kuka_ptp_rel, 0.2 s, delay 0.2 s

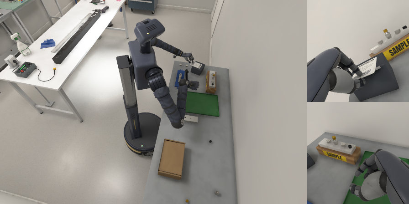R joints 20 37 -50 132 5 -73 100, 456 -57 1042, 24 60 -77, 93 -37 0, 9, tips 15 30 124, 15 64 125, 6 44 74, -10 40 66, -21 39 60. L joints 42 50 -72 52 11 45 56, 628 328 931, 48 -50 -72, -59 43 -69, 0, tips 15 -38 125, 16 -58 126, 6 -44 75, -10 -40 66, -21 -39 59. Torso joints 839. Base. Camera -146 -923 2126, 16 57 -81, 97 -26 1

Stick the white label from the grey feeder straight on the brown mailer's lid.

R: PTP_REL {A1 0.08, A2 -0.08, A3 -0.02, A4 -0.12, A5 0.05, A6 -0.01, A7 -0.04}
R: GRIP(8.9)
L: PTP_REL {A1 0.08, A2 -0.15, A3 -0.07, A4 -0.31, A5 -0.04, A6 0.15, A7 0.09}
L: SET_thumb({thumb_x 0.5, thumb_y -4.4, thumb_z -1.3})
L: SET_index({index_x 0.5, index_y 4.2, index_z -1.7})
L: SET_middle({middle_x 0.5, middle_y 0.0, middle_z -1.0})
L: SET_ring({ring_x 0.0, ring_y 0.0, ring_z -1.5})
L: SET_little({little_x 0.4, little_y 0.0, little_z -1.6})
